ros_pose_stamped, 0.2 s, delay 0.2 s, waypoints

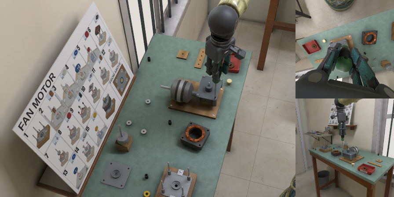R 614 -70 244, 3 -3 -100, 54 84 -1, 31. Camera 446 786 1278, 27 -53 -80, -93 -34 -9
pose: {position: {x: 0.6143, y: -0.0698, z: 0.2443}, orientation: {x: 0.282, y: 0.959, z: -0.012, w: 0.021}}
gripper: {position: 0.0309}

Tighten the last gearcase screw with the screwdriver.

pose: {position: {x: 0.6147, y: -0.0704, z: 0.2411}, orientation: {x: 0.522, y: 0.852, z: -0.015, w: 0.018}}
gripper: {position: 0.0200}
